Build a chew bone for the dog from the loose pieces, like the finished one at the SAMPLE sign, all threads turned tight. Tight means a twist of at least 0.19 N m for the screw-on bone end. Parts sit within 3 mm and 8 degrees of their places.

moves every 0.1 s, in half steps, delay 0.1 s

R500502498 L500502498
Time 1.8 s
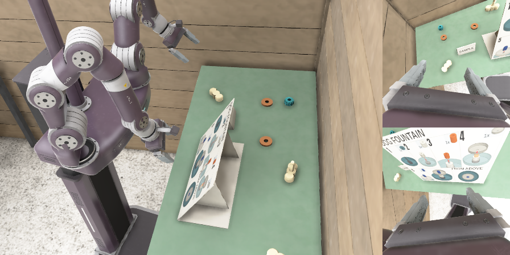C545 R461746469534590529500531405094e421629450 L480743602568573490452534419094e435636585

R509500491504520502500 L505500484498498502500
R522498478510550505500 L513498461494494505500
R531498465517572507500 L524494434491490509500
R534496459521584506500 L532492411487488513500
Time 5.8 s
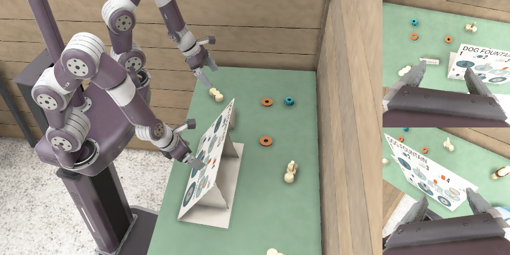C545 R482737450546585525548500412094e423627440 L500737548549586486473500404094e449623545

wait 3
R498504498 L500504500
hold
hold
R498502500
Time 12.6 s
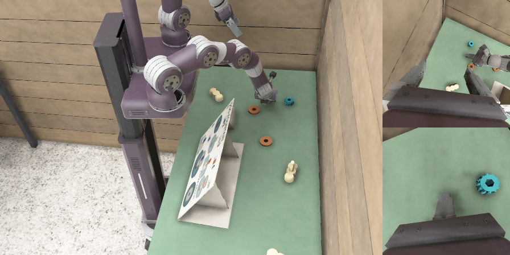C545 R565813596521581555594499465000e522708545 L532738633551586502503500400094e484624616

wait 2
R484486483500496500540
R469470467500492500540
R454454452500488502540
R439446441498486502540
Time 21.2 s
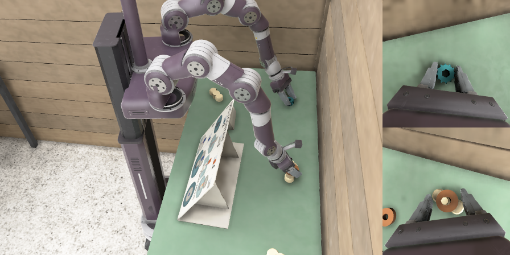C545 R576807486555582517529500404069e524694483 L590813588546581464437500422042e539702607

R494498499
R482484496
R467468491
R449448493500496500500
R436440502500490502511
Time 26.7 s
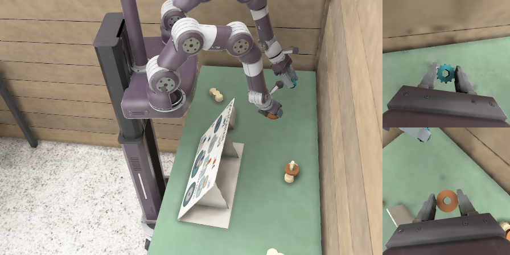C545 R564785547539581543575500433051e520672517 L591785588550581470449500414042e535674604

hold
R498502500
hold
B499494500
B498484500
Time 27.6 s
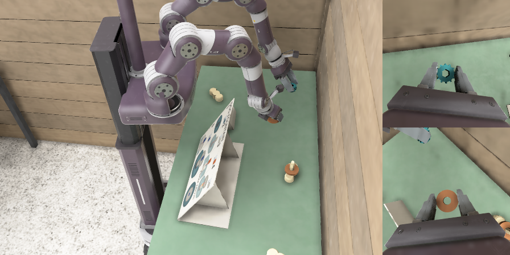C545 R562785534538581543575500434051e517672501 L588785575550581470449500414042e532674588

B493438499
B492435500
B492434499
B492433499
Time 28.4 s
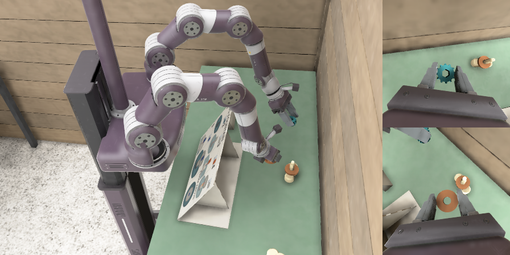C545 R552785481539581544574500433051e507672449 L578785522550581470449500414042e522674536

B496466499
B497476500
B498488500
hold
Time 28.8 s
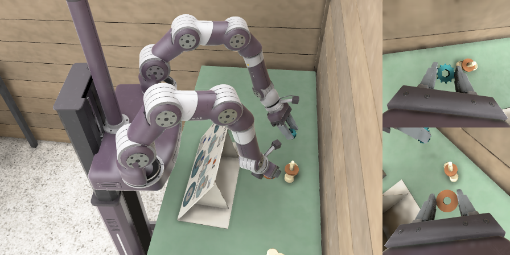C545 R549785467539581544574500433051e505672438 L575785509550581470449501414042e520674525

hold
hold
hold
hold
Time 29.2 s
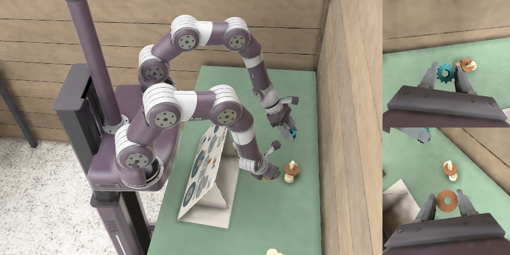C545 R549785468539581543574500433051e505672438 L575785509550581470448500414042e520674525

hold
hold
L491504487500502500500
L483506469500504500500
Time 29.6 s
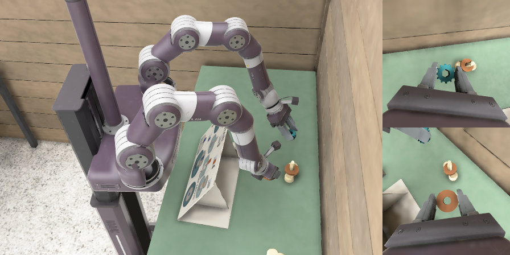C545 R549785468539581543574500433051e505672438 L575785509550581470448500414042e519674525

L478508454500508500500
L473510446500508500500
L476510454500508500500
L483506465
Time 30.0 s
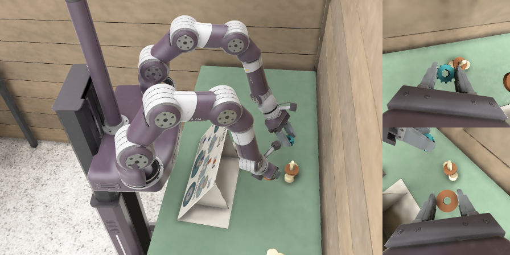C545 R549785468539581543574500433051e505672438 L571787499549581468444501417042e518675518

L490504483
hold
hold
hold
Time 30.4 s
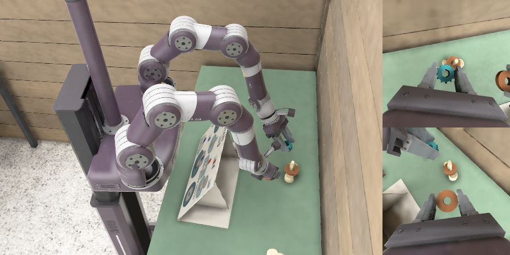C545 R549785468539581543574500433051e505672438 L569787496548581467443500418042e518675517

hold
hold
hold
L496500498
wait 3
L506504477
L516508452500502500500
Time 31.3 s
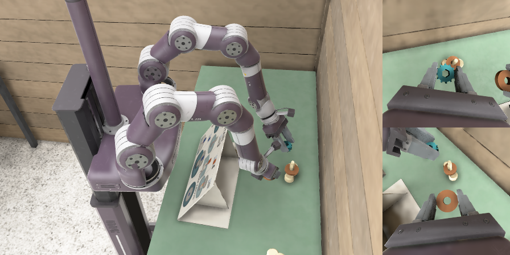C545 R549785468539581543574500433051e505672438 L569787496548581467443500418042e518676516

L521512440
L519514442
L511518461
L503522486
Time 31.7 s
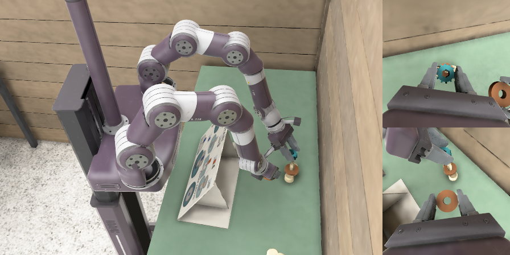C545 R549785468539581543574500433051e505672438 L573790484547582467442500418042e519680508

L500526498
L498528500
L498528500
L498526500
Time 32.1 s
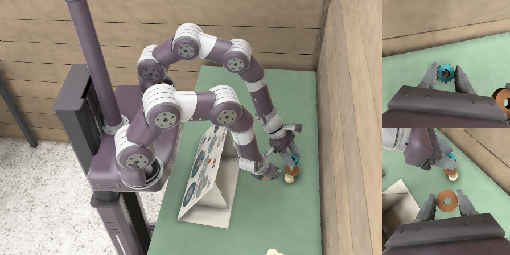C545 R549785468539581543574500433051e505672438 L574795483548581466442500418042e520686508

L498528500
L498526500
L498526500
L498524500
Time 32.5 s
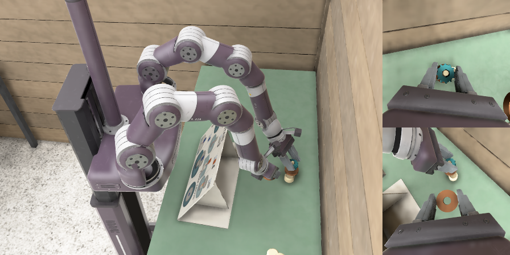C545 R549785468539581543574500433051e505672438 L574801483548581467442500418042e520691508

L498516500
hold
hold
L498500500500500500516
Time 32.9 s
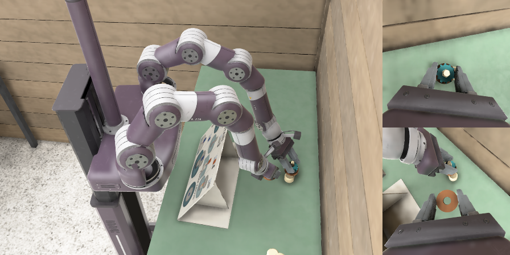C545 R549785468539581543574500433051e505672438 L574804483548581467442500418042e521693508

hold
hold
hold
L498496500
L498476500
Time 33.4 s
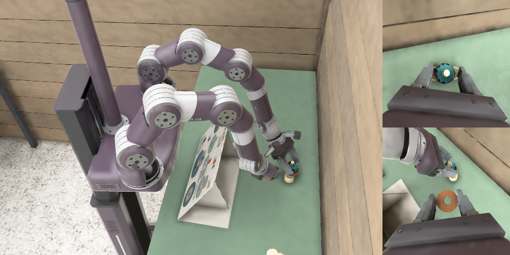C545 R549785468539581543574500433051e505672438 L574804483548581467442500418058e521693508

R500502502 L498450502500500500503
R513504511500498500500 L493426517502502500500
R528508522500496500500 L487418539504504504500
R543512534500496498500 L477444576509506507500
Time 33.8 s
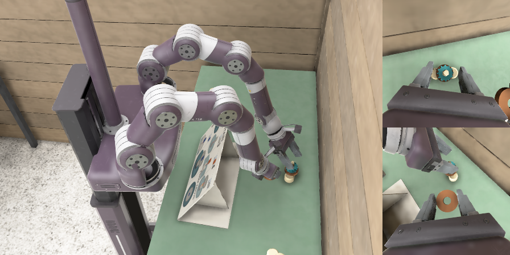C545 R551785469538582544575500434051e506674439 L573791485548581467442501419061e519678510

R554514541500494498500 L470478611513508509500
R547512536500494500500 L463502630515510511500
R534508525500496500500 L462510632515510513500
R517504513 L460512632515510513500
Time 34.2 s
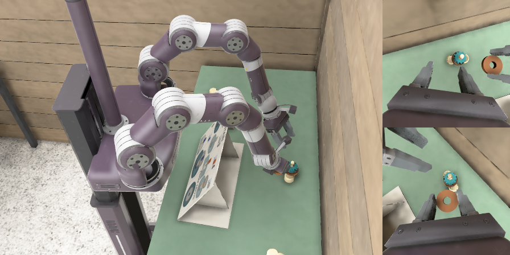C545 R561788477536582545578501437051e511679443 L567786508540587472437504423061e519672526

L460512632515510513500
L456512632515510513500
L450512631515510513500
L443512628515512513500
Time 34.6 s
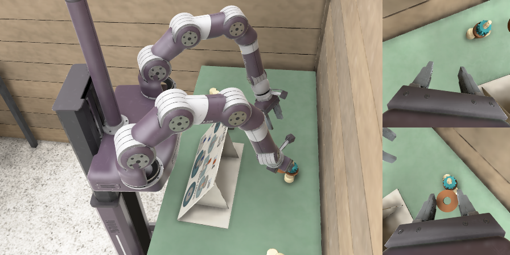C545 R562788478536582545578500437051e511680443 L559788536531593478431506428061e517670544

L435512622515512513500
L426510617513510513500
L420510614513510513500
L412510610513510513500
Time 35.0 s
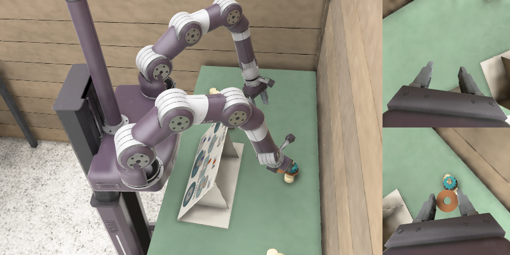C545 R562788478536582545578500437051e511680443 L546790561522596484425506435061e512670561

L407510605513510513500
L405510601513510513500
L405510601513510513500
L403510601511510513500
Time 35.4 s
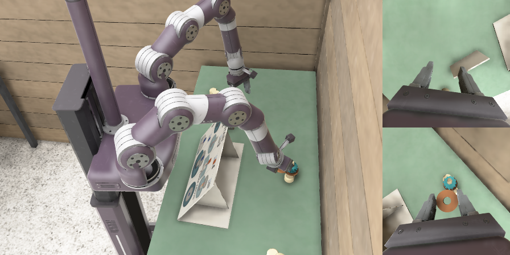C545 R562788478536582545578500437051e511680443 L527792583513599491419505441061e501670574

L403512601511510515500
L408518597511510515500
L417528586511510513500
L447540553
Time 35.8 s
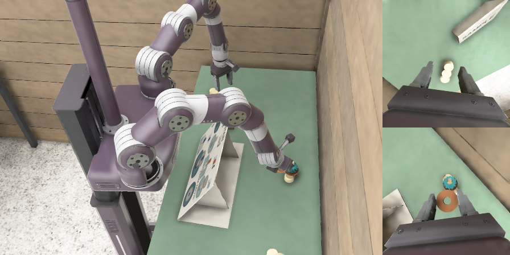C545 R562788478536582545578500437051e511680443 L508795604503600497415501448061e490674585

L476546522504502504500
L492532505
L496514500
hold
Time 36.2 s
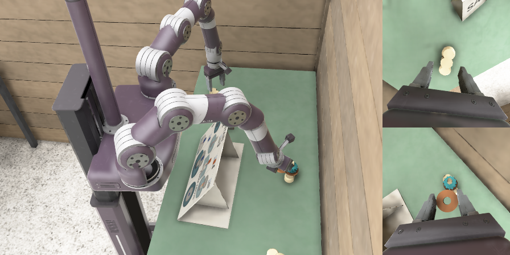C545 R562788478536582545578500437051e511680443 L504802609501600499414500449061e489680587

hold
hold
hold
hold
hold
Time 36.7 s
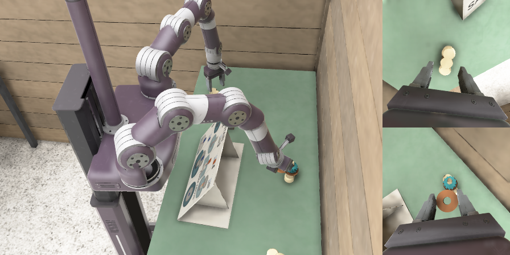C545 R562788478536582545578500437051e511680443 L504802609501600500414500449061e489680587

L500500498
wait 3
R519502514 L498518496500502502500
R541506530 L497534494
R554510541 L500540496
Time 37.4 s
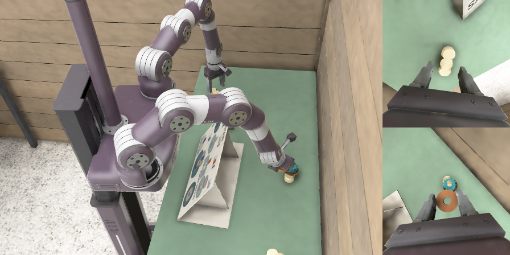C545 R566789481536582545578500437051e513682445 L503805609500600500413500450061e490684587

R554512541 L500534498
R537516527 L498530498
R517522513 L498528498502500500488
R506526503 L498520496
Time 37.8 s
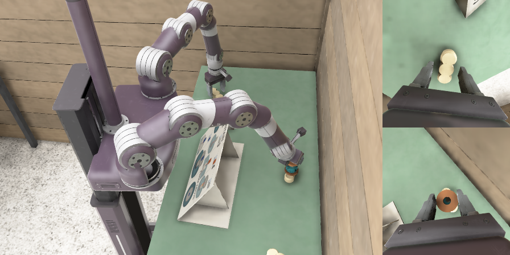C545 R574792488536582545578500437051e516688449 L504812609499600500413499450051e490690588

R502526500 L498510498500500500460
R500528498 L498504498500500500460
R498526498 L498502498500500500490
R498516498 L498502498500500500490
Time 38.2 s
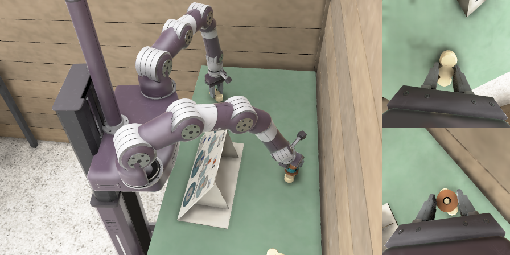C545 R575798488536582545578500437051e516694449 L504813609499600500413500450035e490691588

L498502498500500500490
hold
R498502498
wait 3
R498500498500500500516
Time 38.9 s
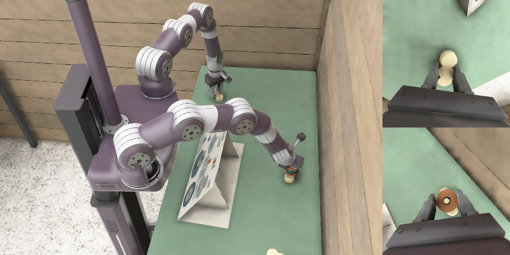C545 R575798488536581545578500437051e516695449 L504813609499600500413500450035e490691588

hold
hold
hold
R491500489 L500488496
R475494470 L499462494
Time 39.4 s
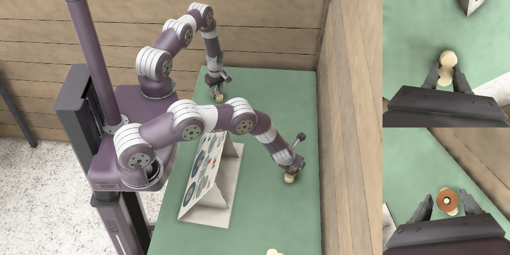C545 R574798487536582545578500437067e516694449 L504812609499600500413499450035e490690588

R461494449508496495500 L503430494
R452504430517492488500 L505404490
R458524430528488481493 L518400474500504500500
R475544442540482472500 L540408454498510500500
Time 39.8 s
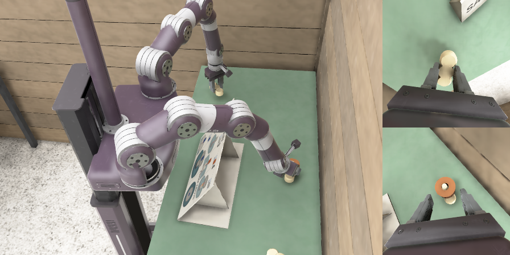C545 R566799475539573556581501441059e514695437 L506794606500600501413500451035e491673584

R491552467538484473500 L562438434498518500500
R499548488526490482500 L585470416498524500500
R504532504513494491500 L592494405498526500500
R500516504506498495500 L596500403498528498500
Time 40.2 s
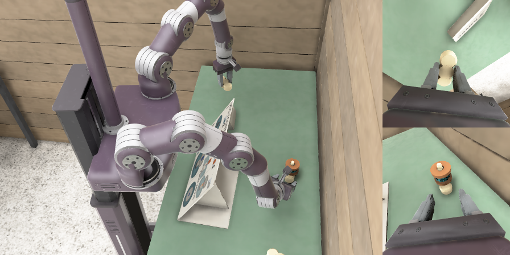C545 R565808471542556571586500448060e513714428 L519786592499600501407499463035e502665571

L596500401498528498500
L593500399498528498500
L589500396500530498500
L585500390500530498500
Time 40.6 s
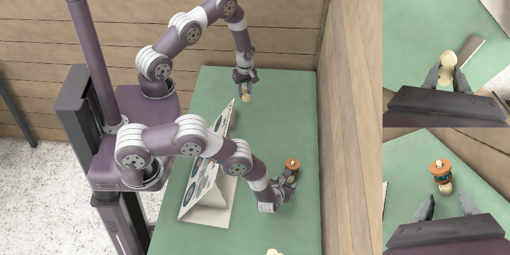C545 R566809471543554572586500449060e512715428 L539786572499600500402499482035e515666555

L576500383498530498500
L567500377498530498500
L555500375498530498500
L547500369498530498500
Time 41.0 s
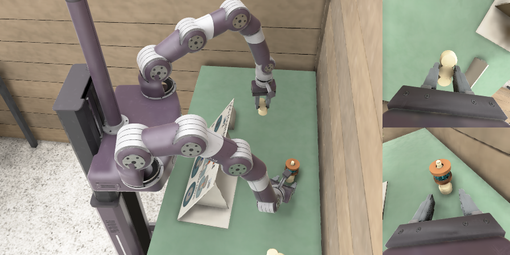C545 R566809471543554572586500449060e512715428 L554786548499600501400499504035e523668537

L538500364498532498500
L536500366498532498500
L532500369498530498500
L531500371498530498500
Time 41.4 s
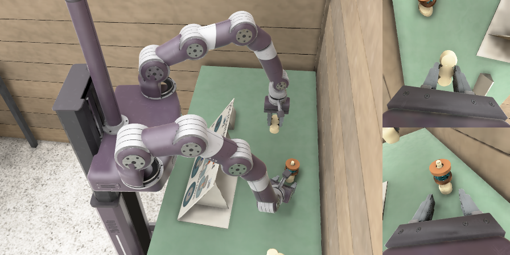C545 R566809471543554572586500449060e512715428 L562786520500600501403500526035e526670518

L526500389498526498500
L518500414498520500500
L511500449498512500500
L504500478
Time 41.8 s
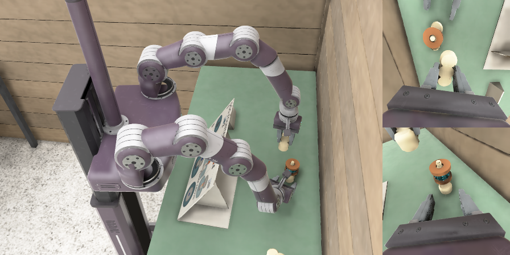C545 R566809471543554572586500449060e512715428 L567786499500600500409500542035e526674507

hold
hold
hold
hold
R507510515 L506508479
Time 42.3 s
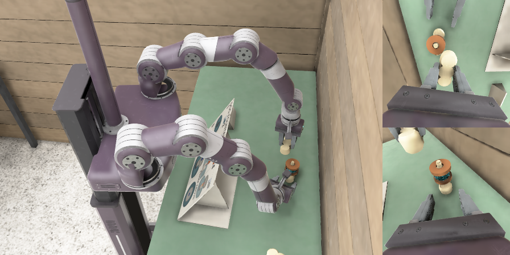C545 R566809471543554572586500449060e512715428 L567786498500600500410500543035e526674506

R517518529 L512516457
R519520532 L517520442
R516514527500502500500 L515522440500502498500
R510508523 L510520455
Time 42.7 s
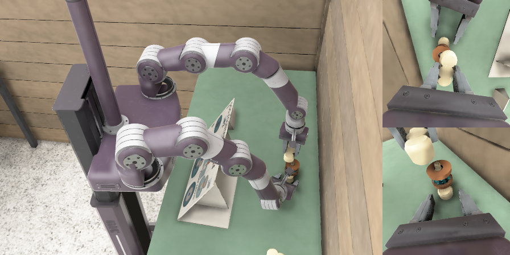C545 R569812477543554572586500449060e512720432 L571790487499600500410499543035e526681500

R508504519 L504518478
R505502514 L501518492
L498518498
L498510500
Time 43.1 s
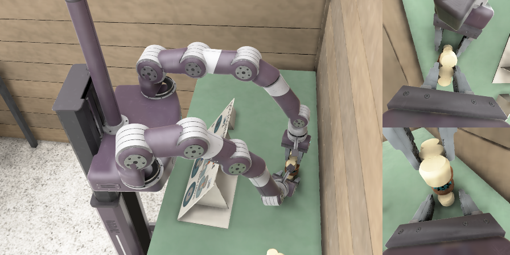C545 R571813480543554572586500448060e512721434 L571793484500600500410500544035e526685498

L498504500
R500500500500500500460
R500500500500500500460
R498502500500500500460
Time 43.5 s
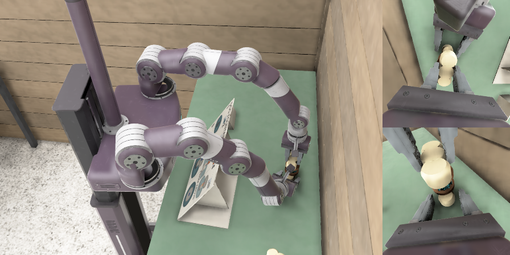C545 R571813480543554572586500448036e512721434 L572793484500600500410500544035e526685498

R498500500500500500463
L496504500500508500500
L496504500500546500500
L496504500500588500500
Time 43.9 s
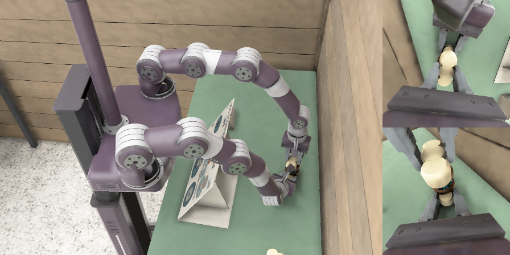C545 R571813480543555572585500448036e512721434 L572793484500600500417500555035e526685498

L498504500502610500500
L498504500502614500500
L498504498500616500500
L498504498500616500500
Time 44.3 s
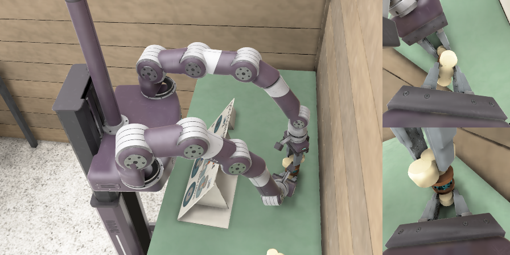C545 R571813480543555572585501448036e512721434 L571793484500600500483500598035e526685498

L498504498500616500500
L498504498500616498500
L498504498500616498500
L498504498502616500500
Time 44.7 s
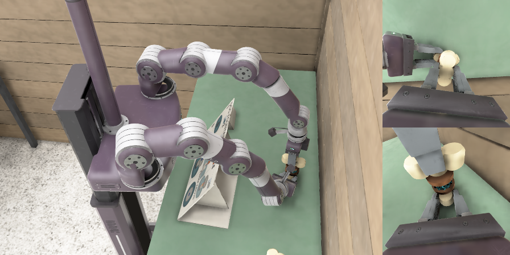C545 R571813480543555572585501448036e512721433 L571793484501600500562500578035e526685498

L498504498502614500500
L498504498500614500500
L498504498500614500500
L498504498500614500500
